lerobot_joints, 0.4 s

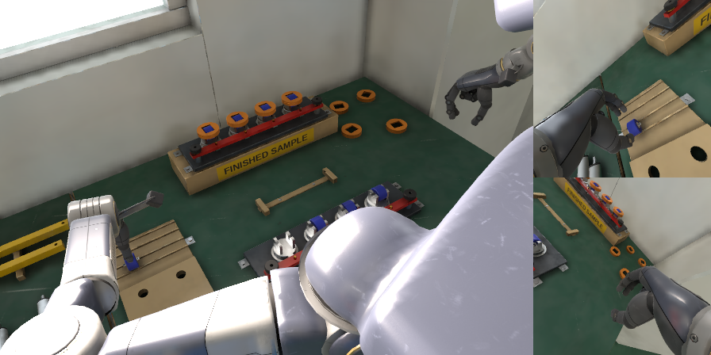R joints 96 73 -77 106 82 -70 -8, 420 -399 153, 0 1 -100, 97 25 0, 34, tips 15 22 125, 24 71 126, 6 71 125, -10 40 66, -21 39 59. L joints 66 89 -106 76 85 -38 13, 579 406 72, 0 0 -100, -100 2 0, 44, tips 15 -18 124, 24 -76 125, 6 -76 125, -10 -40 66, -22 -39 59. Torso joints 591. Base. Camera -83 385 760, 66 -33 -68, -51 -86 -8
{"right_j1.pos": 96.2, "right_j2.pos": 72.8, "right_j3.pos": -76.8, "right_j4.pos": 106.2, "right_j5.pos": 82.1, "right_j6.pos": -70.4, "right_j7.pos": -8.2, "right_grip.pos": 36, "right_thumb_x.pos": 15.1, "right_thumb_y.pos": 21.9, "right_thumb_z.pos": 124.6, "right_index_x.pos": 24.0, "right_index_y.pos": 71.3, "right_index_z.pos": 125.7, "right_middle_x.pos": 6.0, "right_middle_y.pos": 71.3, "right_middle_z.pos": 124.8, "right_ring_x.pos": -9.7, "right_ring_y.pos": 39.9, "right_ring_z.pos": 66.1, "right_little_x.pos": -21.1, "right_little_y.pos": 39.4, "right_little_z.pos": 59.2, "left_j1.pos": 66.2, "left_j2.pos": 89.3, "left_j3.pos": -106.2, "left_j4.pos": 76.2, "left_j5.pos": 85.3, "left_j6.pos": -37.7, "left_j7.pos": 13.1, "left_grip.pos": 45, "left_thumb_x.pos": 15.4, "left_thumb_y.pos": -17.7, "left_thumb_z.pos": 124.1, "left_index_x.pos": 23.9, "left_index_y.pos": -76.3, "left_index_z.pos": 125.2, "left_middle_x.pos": 6.5, "left_middle_y.pos": -76.5, "left_middle_z.pos": 125.1, "left_ring_x.pos": -9.8, "left_ring_y.pos": -40.3, "left_ring_z.pos": 65.7, "left_little_x.pos": -21.8, "left_little_y.pos": -39.1, "left_little_z.pos": 59.2, "t1.pos": 590.9, "forward.pos": 0.0, "left.pos": 0.0, "turn_left.pos": 0.0}

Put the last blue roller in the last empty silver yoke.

{"right_j1.pos": 96.0, "right_j2.pos": 73.3, "right_j3.pos": -76.2, "right_j4.pos": 106.2, "right_j5.pos": 82.6, "right_j6.pos": -70.8, "right_j7.pos": -8.0, "right_grip.pos": 36, "right_thumb_x.pos": 15.2, "right_thumb_y.pos": 21.9, "right_thumb_z.pos": 124.6, "right_index_x.pos": 24.0, "right_index_y.pos": 71.2, "right_index_z.pos": 125.7, "right_middle_x.pos": 6.0, "right_middle_y.pos": 71.2, "right_middle_z.pos": 124.8, "right_ring_x.pos": -9.8, "right_ring_y.pos": 39.8, "right_ring_z.pos": 66.0, "right_little_x.pos": -20.8, "right_little_y.pos": 39.5, "right_little_z.pos": 59.3, "left_j1.pos": 65.1, "left_j2.pos": 86.2, "left_j3.pos": -109.9, "left_j4.pos": 74.3, "left_j5.pos": 82.0, "left_j6.pos": -33.2, "left_j7.pos": 15.0, "left_grip.pos": 46, "left_thumb_x.pos": 15.5, "left_thumb_y.pos": -17.6, "left_thumb_z.pos": 124.1, "left_index_x.pos": 23.8, "left_index_y.pos": -75.7, "left_index_z.pos": 125.3, "left_middle_x.pos": 6.4, "left_middle_y.pos": -75.6, "left_middle_z.pos": 125.2, "left_ring_x.pos": -9.8, "left_ring_y.pos": -40.3, "left_ring_z.pos": 65.8, "left_little_x.pos": -21.4, "left_little_y.pos": -39.1, "left_little_z.pos": 59.0, "t1.pos": 586.9, "forward.pos": -0.1, "left.pos": 0.1, "turn_left.pos": 0.0}
